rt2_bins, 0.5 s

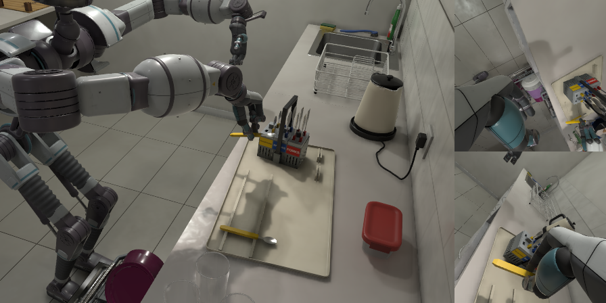R 778 16 1055, 29 -1 -96, 26 96 7, 1, tips 22 42 153, 25 71 155, 9 56 80. L 588 413 1139, 16 -99 0, -1 0 100, 29, tips 22 -34 153, 30 -82 155, 6 -83 154. Base. Camera 1009 -1040 1699, -23 80 -56, 94 32 7

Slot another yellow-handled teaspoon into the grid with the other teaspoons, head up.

0 115 186 151 116 57 129 255 128 128 128 128 128 128 128 128 128 128 128 128 128 128 128 193 128 128 128 128 128 128 128 128 128 128 128 128
